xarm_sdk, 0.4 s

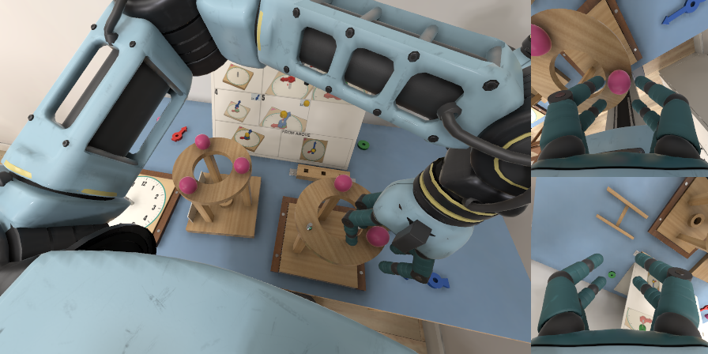R 483 -202 250, 0 0 -100, -66 75 0, 40, tips 18 -29 131, 19 28 131, -19 27 130, -19 -28 131. L 248 -100 206, -8 3 -100, -38 -92 1, 39, tips 19 27 131, 19 -28 131, -19 -27 131, -19 27 131. Head 21 58. Camera 117 24 518, 49 19 -85, 36 -93 0
right.set_servo_cartesian([482.7, -201.9, 250.1, -179.9, 0.2, -138.7])
right.set_gripper_position(308)
right.move_thumb(18.5, -28.6, 130.6)
right.move_index(18.6, 28.1, 130.9)
right.move_middle(-18.6, 27.1, 130.3)
right.move_ring(-18.6, -27.7, 130.7)
left.set_servo_cartesian([248.2, -100.1, 206.2, 179.6, 4.7, -22.6])
left.set_gripper_position(297)
left.move_thumb(19.0, 27.5, 131.4)
left.move_index(18.6, -27.8, 131.4)
left.move_middle(-18.6, -26.8, 130.7)
left.move_ring(-18.6, 26.7, 130.7)
head.move(21.3, 58.1)

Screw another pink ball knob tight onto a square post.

right.set_servo_cartesian([482.6, -202.1, 249.9, -179.8, 0.1, -138.7])
right.move_thumb(18.5, -28.4, 130.6)
right.move_index(18.6, 27.8, 130.9)
right.move_middle(-18.6, 27.4, 130.4)
right.move_ring(-18.6, -28.0, 130.8)
left.set_servo_cartesian([251.6, -118.2, 207.0, 179.9, 5.2, 43.8])
left.set_gripper_position(294)
left.move_thumb(19.0, 27.4, 131.5)
left.move_index(18.6, -27.4, 131.4)
left.move_middle(-18.6, -27.0, 130.7)
left.move_ring(-18.6, 26.9, 130.8)
